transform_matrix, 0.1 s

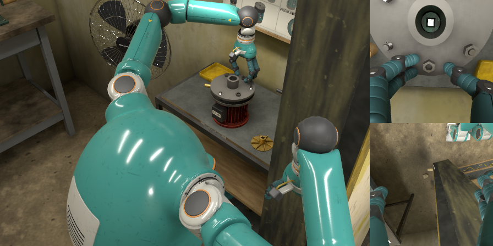R 182 -344 301, 0 0 -100, 0 100 0, 126, tips 0 -75 146, 12 74 147, -12 74 147. L 534 272 176, 0 0 -100, -21 98 0, 35, tips 0 26 145, 12 -25 146, -12 -28 146. Base. Camera -272 -660 1024, 38 64 -66, 85 -53 -3
right matrix: -1.000 -0.001 0.001 0.182 -0.001 1.000 0.000 -0.344 -0.001 0.000 -1.000 0.301; gripper: 0.126; thumb: 0.000 -0.075 0.146; index: 0.012 0.074 0.147; middle: -0.012 0.074 0.147
left matrix: -0.978 -0.209 -0.003 0.534 -0.209 0.978 0.002 0.272 0.002 0.003 -1.000 0.176; gripper: 0.035; thumb: 0.000 0.026 0.145; index: 0.012 -0.025 0.146; middle: -0.012 -0.028 0.146
base: 0.000 0.000 0.000

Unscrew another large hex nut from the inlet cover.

left matrix: -0.978 -0.209 -0.005 0.534 -0.209 0.978 0.003 0.272 0.004 0.004 -1.000 0.175; gripper: 0.014; thumb: 0.000 0.012 0.141; index: 0.012 -0.014 0.144; middle: -0.012 -0.017 0.144
